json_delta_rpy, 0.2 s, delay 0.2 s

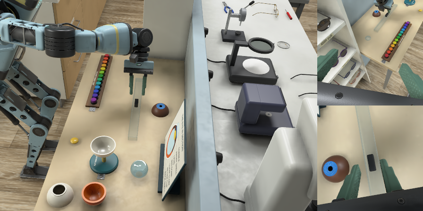R 607 -367 935, -1 -52 -86, -100 0 1, 36. L 411 140 1201, 46 -67 -58, -89 -38 -27, 110. Base. Camera 636 -1373 1781, 4 74 -67, 100 1 7

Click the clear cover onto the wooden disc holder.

{"right": {"position": {"x": 0.1, "y": -8.5, "z": -17.4}, "rotation": {"roll": 0.0, "pitch": 0.1, "yaw": -1.0}}}
